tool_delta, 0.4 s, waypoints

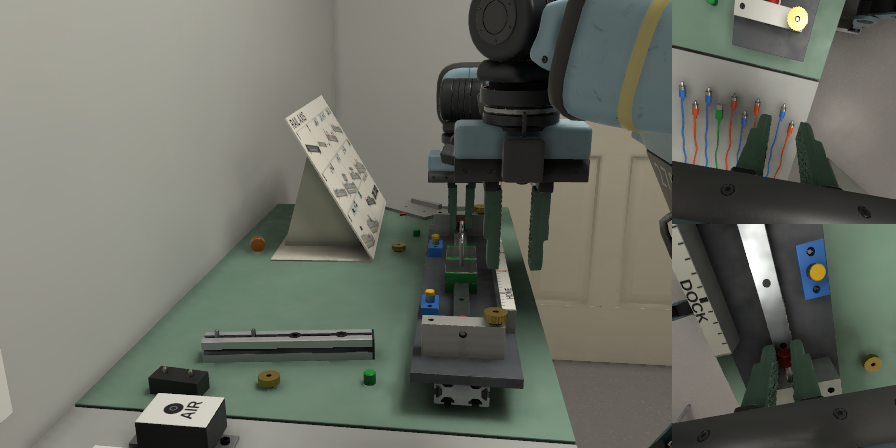R 205 321 1080, 0 100 0, -98 0 18, 14. L 157 201 566, 0 100 0, 98 0 -18, 26. Base. Camera 1268, -1 28 96, 100 3 0

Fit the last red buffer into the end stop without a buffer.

R490500500500500500486 L500500500 B500500500
